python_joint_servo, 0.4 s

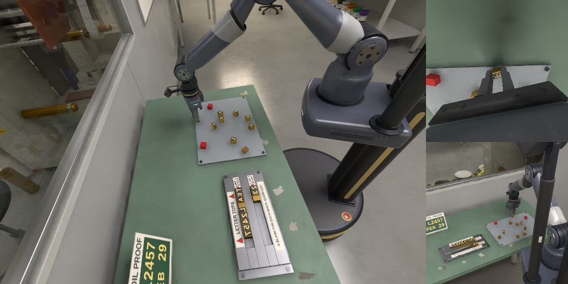R joints -16 62 65 0 54 -23, 597 155 27, 0 0 -100, 63 -78 0, 20. Torso joints 527. Base. Camera 280 733 594, 27 -60 -75, -95 -30 -10
arm.servo_j([-0.282, 1.074, 1.130, -0.004, 0.939, -0.393])
arm.gripper.move(0.020)
torso.move(0.527)
base.move(0.000, 0.000, 0.000)

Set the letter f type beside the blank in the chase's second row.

arm.servo_j([-0.281, 1.058, 1.135, -0.004, 0.951, -0.394])
arm.gripper.move(0.000)
